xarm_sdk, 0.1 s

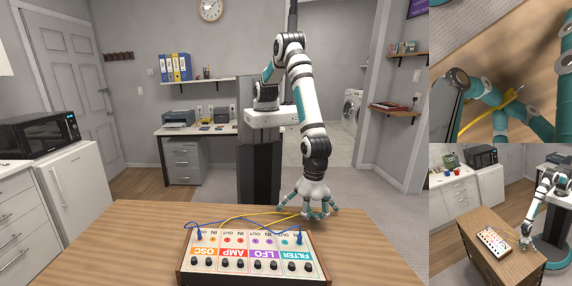R 625 -41 18, 0 0 -100, 98 -20 0, 7, tips 0 -11 132, 100 -32 140, 7 10 132, -7 10 132, -98 -32 141. Base. Camera 1172 -396 505, -94 7 -33, 10 99 -7
arm.set_servo_cartesian([624.8, -41.0, 18.0, -179.9, -0.2, 78.2])
arm.set_gripper_position(39)
arm.move_thumb(0.0, -10.7, 131.6)
arm.move_index(99.6, -32.2, 140.2)
arm.move_middle(6.8, 9.9, 132.2)
arm.move_ring(-7.2, 9.7, 131.9)
arm.move_little(-98.5, -31.9, 140.6)
base.move(0.0, 0.0, 0.0)

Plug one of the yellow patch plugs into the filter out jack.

arm.set_servo_cartesian([625.9, -41.4, 39.6, -180.0, -0.2, 78.2])
arm.set_gripper_position(0)
arm.move_thumb(0.0, 2.3, 120.0)
arm.move_index(99.8, -32.4, 139.8)
arm.move_middle(-1.1, -1.9, 121.8)
arm.move_ring(1.3, -1.7, 120.8)
arm.move_little(-93.7, -31.0, 143.4)
